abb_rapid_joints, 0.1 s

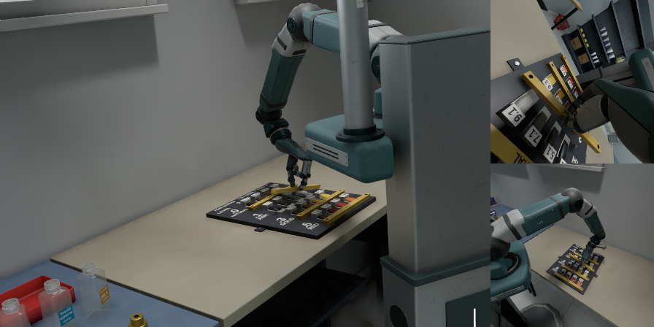R joints -8 68 75 80 149, 496 66 63, -20 28 -94, -85 -53 2, 4, tips 16 34 125, 16 61 126, 7 44 67. Torso joints 799. Base. Camera -978 708 582, 92 -31 -26, -34 -93 -11
MoveAbsJ [-8.1,68.4,74.8,79.5,149.2], vmax, fine, tool0;
g_MoveTo 3.5;
Set_thumb [15.8,33.9,125.0];
Set_index [15.7,61.1,126.0];
Set_middle [6.8,43.8,66.7];
Set_torso [798.8];
Set_base [0.0,0.0,0.0];

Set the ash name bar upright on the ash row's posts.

MoveAbsJ [-8.1,68.8,74.5,79.4,149.2], vmax, fine, tool0;
g_MoveTo 0.0;
Set_thumb [16.4,39.1,123.8];
Set_index [16.4,55.6,124.7];
Set_middle [6.8,43.8,66.4];
Set_base [-0.1,0.0,0.0];
